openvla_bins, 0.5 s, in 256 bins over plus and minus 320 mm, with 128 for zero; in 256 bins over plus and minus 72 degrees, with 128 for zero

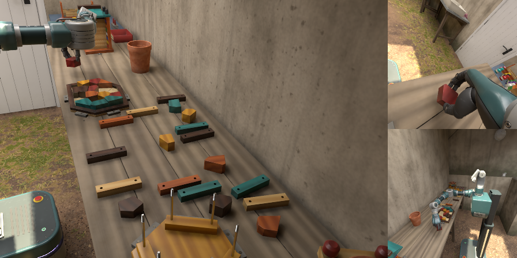R -577 -341 1510, -5 85 52, -90 -26 35, 38, tips 15 18 124, 24 71 126, 7 70 125, -10 42 57, -22 42 51. Base. Camera 625, 5 -85 -52

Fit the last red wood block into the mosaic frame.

141 136 109 125 177 159 63 128 128 128 128 128 128 128 128 128 128 128 128 128 128 128 128 128 128
